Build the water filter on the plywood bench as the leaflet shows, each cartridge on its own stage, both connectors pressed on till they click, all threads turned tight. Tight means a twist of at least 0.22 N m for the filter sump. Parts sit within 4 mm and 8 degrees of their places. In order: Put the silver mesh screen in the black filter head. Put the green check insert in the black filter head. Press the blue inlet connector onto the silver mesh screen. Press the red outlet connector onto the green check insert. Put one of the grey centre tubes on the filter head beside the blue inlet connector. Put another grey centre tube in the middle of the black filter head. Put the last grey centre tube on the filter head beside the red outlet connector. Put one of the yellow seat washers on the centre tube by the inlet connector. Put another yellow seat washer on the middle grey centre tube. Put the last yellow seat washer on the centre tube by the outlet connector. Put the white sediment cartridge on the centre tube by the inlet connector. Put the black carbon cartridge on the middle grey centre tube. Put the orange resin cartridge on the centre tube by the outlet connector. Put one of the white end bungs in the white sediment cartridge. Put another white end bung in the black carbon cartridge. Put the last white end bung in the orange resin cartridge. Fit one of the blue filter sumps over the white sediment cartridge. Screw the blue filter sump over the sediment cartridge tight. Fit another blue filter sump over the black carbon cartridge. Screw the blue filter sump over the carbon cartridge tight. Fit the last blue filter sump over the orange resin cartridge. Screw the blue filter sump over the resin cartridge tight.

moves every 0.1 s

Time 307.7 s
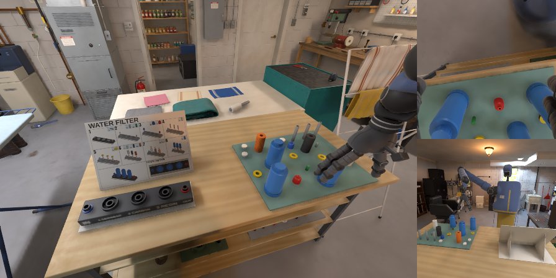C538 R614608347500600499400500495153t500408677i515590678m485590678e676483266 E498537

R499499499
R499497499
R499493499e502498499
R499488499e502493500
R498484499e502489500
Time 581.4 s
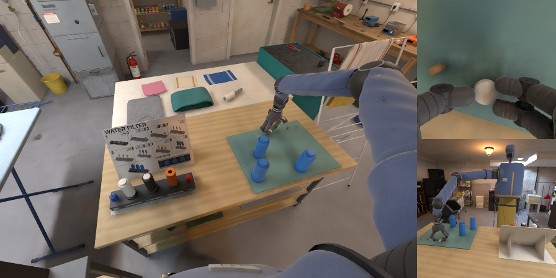C548 R603713461500600500418500443021t500476659i515519660m485518660e623567368 E491548

R495474495
R489468491e505482499
R477466484500501500500e507480499
R467469478499502500500e506483496
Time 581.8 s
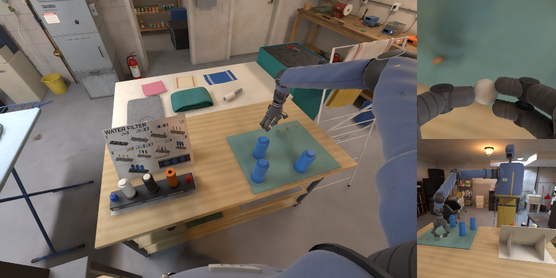C548 R598700457500600501417500444021t500476659i515519660m485518660e628558365 E491548

R460475473499502500500e505489498
R457481472499502500500e501492499
R456485471499503500500e499496501
R455486470
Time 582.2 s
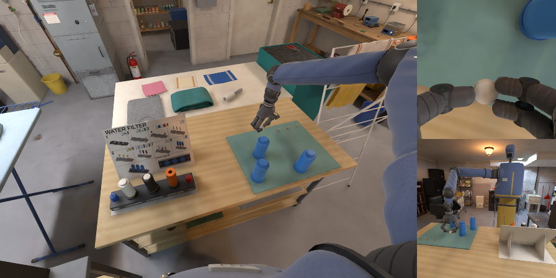C548 R580691445500600501415501447021t500476659i515519660m485518660e632552364 E491548

R455487469499502501500m500496498
R455485471499502501500e494495505
R454486470499502500500e490495507
R454485470499502500500e490497507
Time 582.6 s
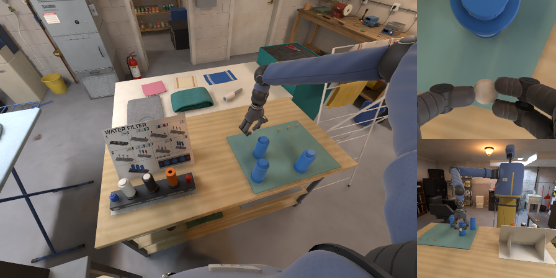C548 R563687434500600501414500449021t500475659i515518660m485518660e630549365 E491548

R456486470499502500500e489498507
R455486470499502501500e485497508
R456488470499502500500
R455486470500503500500
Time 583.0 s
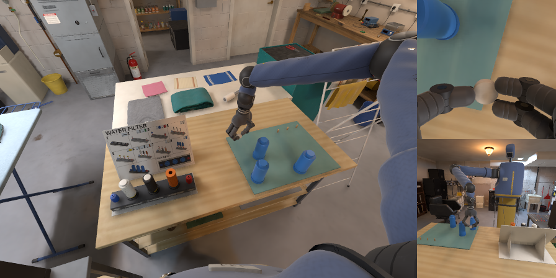C548 R541682419500600500412500453021t500475659i515518660m485518660e625549368 E491548

R455487470
R456485471499502501500e479498509
R456486471499502501500e475496511
R456486470499502500500
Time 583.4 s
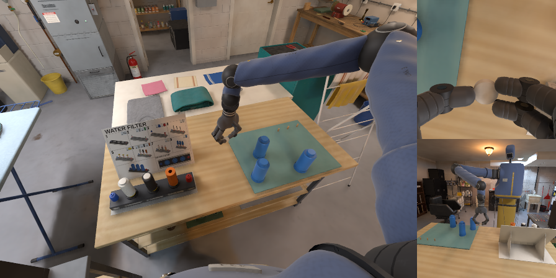C548 R522674406500600500410500456021t500475659i515518660m485518660e616545372 E491548

R455485470500502500500
R455487470499502500500
R455486471499502500500e467497512
R455486470500502500500e466492511
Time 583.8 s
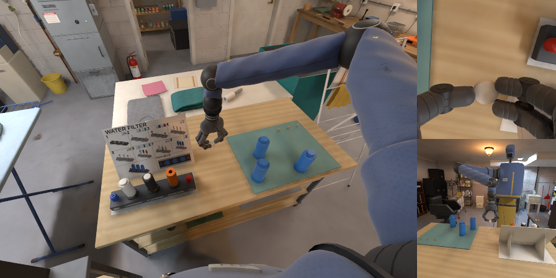C548 R503670393500600500409500459021t500475659i515518660m485518660e602545378 E491548

R455487470500502500500e461479510
R455487469499502500500e458480509
R455484471499502500500e460488508
R456487469500503500500e463497508
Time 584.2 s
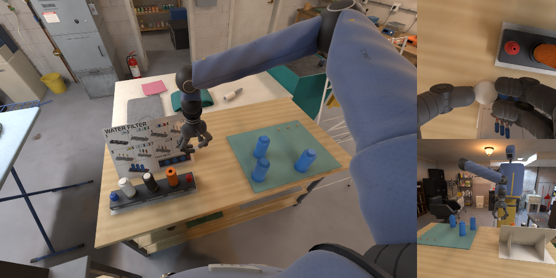C548 R484663381500600500407500462021t500475659i515518660m485518660e583536382 E491548

R455487470500503501500e457487505
R455489470e451478502
R457496471499501500500e455492502
R463504475499502500500e463506502
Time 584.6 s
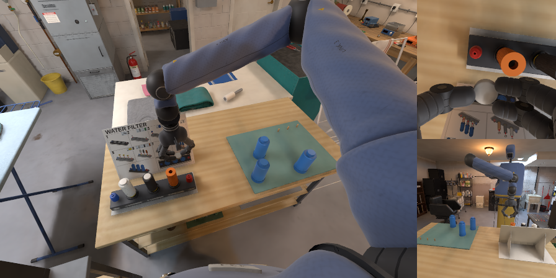C548 R467660369500600500406500465021t500475659i515518660m485518660e562531383 E491548

R474514483
R485518490500501501500
R494516494
R498510497
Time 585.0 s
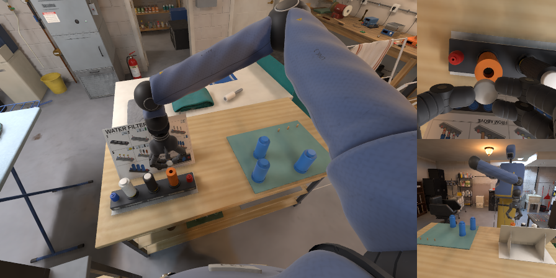C548 R458667363500600500406499467021t500475659i515518660m485518660e554537384 E491548

R499504498
hold
hold
hold
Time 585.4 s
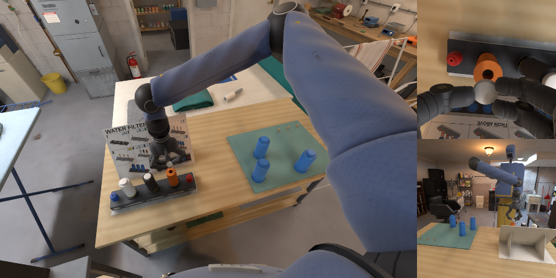C548 R457668362499600500406499467021t500475659i515518660m485518660e553538384 E491548

hold
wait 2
R500500499
hold
hold
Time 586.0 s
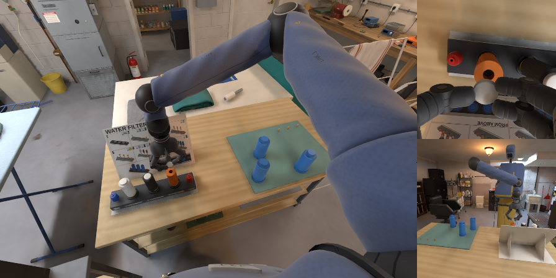C548 R457668363499600500406499467021t500475659i515518660m485518660e554538384 E491548

hold
R499504495
R498510492
R498512493
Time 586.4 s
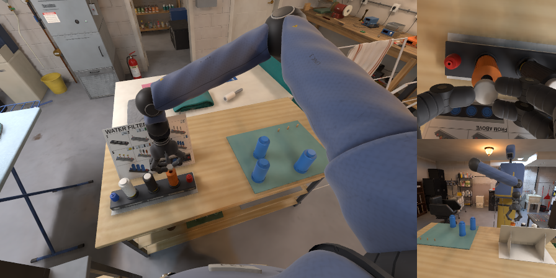C548 R457671361499600500406499467021t500475659i515518660m485518660e553540385 E491548

R498510495
R499508497
R500506498
R500505499
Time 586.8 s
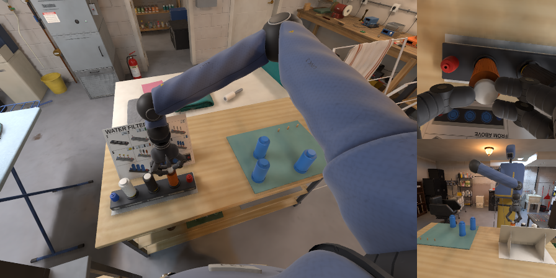C548 R457675360499600500406499467021t500475659i515518660m485518660e552543385 E491548

R499505499
hold
hold
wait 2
Rt500502500m500497499
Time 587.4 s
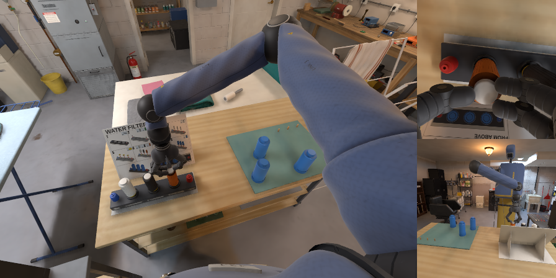C548 R457676360499600500406499467021t500475659i515518660m485518660e552544385 E491548

Rt500501500i500499500m500499500
Rt500499500i500501500m500501500
Rt500498499i500503500m500503500
Rt500496500i500504500m500504500
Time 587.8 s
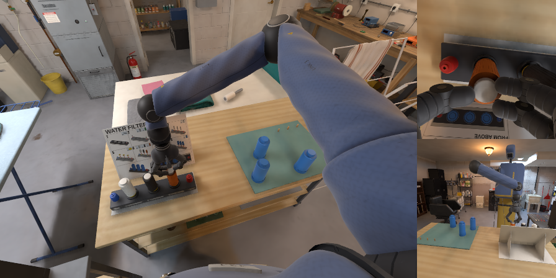C548 R457676360499600500406499467021t500475659i515519660m485518660e552544385 E491548

Rt500493500i500510500m500511500
Rt500495500
hold
hold
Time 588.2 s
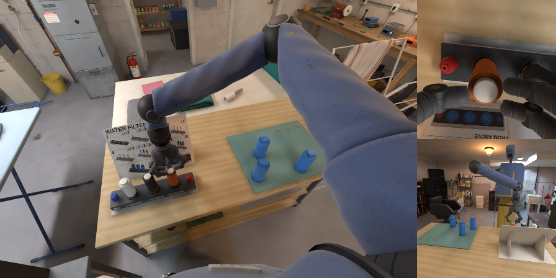C548 R457676360499600500406499467037t500469659i515528660m485528660e552544385 E491548

hold
hold
Rt500501500
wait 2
R499495499
R499490499e499492499
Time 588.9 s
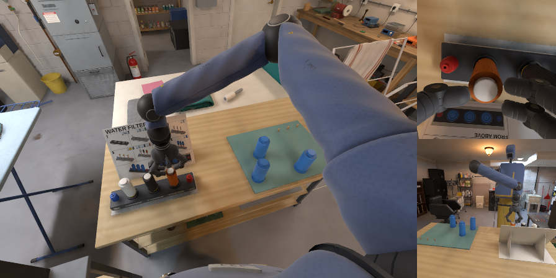C548 R457676360499600500406499467038t500469659i515529660m485529660e552544385 E491548

R499485499
R499483498
R500485498
R499487499
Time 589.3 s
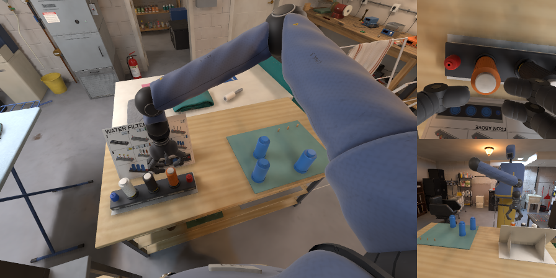C548 R457669360499600500406499467038t500469659i515529660m485529660e553539385 E491548

R499492499
R499497499500500499500
hold
hold
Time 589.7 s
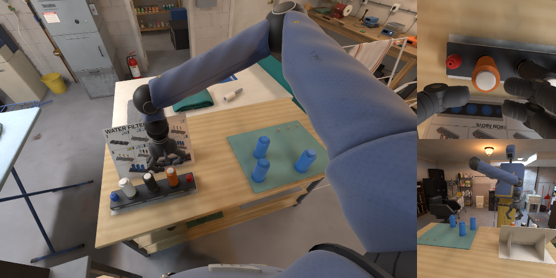C548 R457668360500600500406500467038t500469659i515529660m485529660e552537384 E491548

hold
hold
R499499498
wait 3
Rt500497503i500503503m500502503
Rt500488511i500516512m500515512
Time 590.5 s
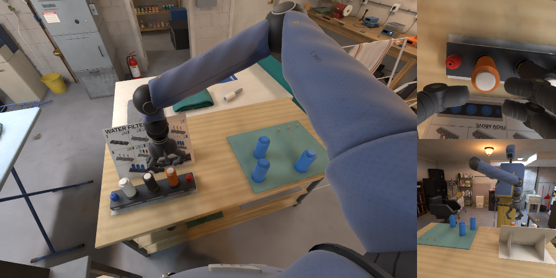C548 R457668360500600500406500467041t500467661i515531662m485531662e552537384 E491548

Rt500466519i500538519m500537519
Rt500451516i500546515m500546515
Rt500458507i500539506m500539506
hold
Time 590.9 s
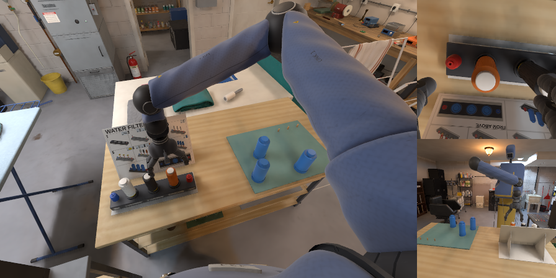C548 R457668360500600500406500467142t500417679i515581680m485581680e552538384 E491548

Rt500487497i500513498m500513498
hold
hold
hold
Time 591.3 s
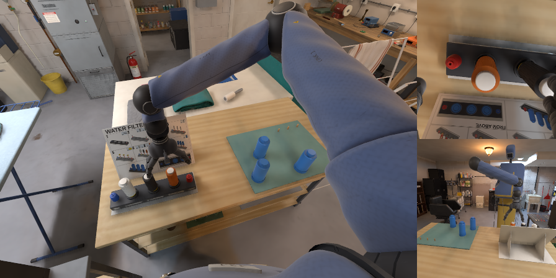C548 R457668360500600500406500467153t500408677i515590678m485590678e552537384 E491548

R499495498t500509500i500491500m500492500
R501489499t500513500i500488500m500488500
R507481500500498500500t500512500i500489500m500489500
R514476501500495500500t500509499i500489499m500490499
